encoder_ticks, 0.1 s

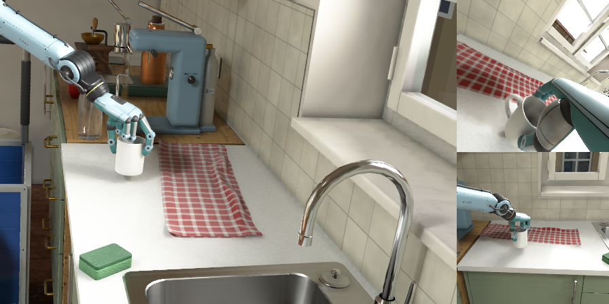R joints -53 -2 9 103 16 24 -20, 601 549 95, 8 14 -99, 47 87 16, 72, tips 18 11 148, 28 101 149, 7 100 149, -12 51 67, -26 49 61. Camera 2249 284 711, -89 30 -34, 28 95 11
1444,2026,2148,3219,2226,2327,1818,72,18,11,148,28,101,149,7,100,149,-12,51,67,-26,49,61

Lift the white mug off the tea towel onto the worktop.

1445,2026,2160,3233,2241,2304,1801,57,19,39,144,27,89,148,7,86,146,-12,51,66,-25,49,61
